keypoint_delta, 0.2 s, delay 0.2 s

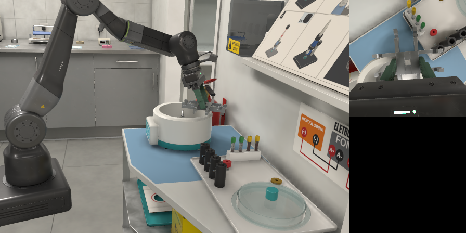R 122 353 1195, 38 92 -12, -25 -2 -97, 51. Base. Camera 532, 2 32 95, 100 -5 0

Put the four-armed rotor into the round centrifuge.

R441502552475500527527501549 B500500500
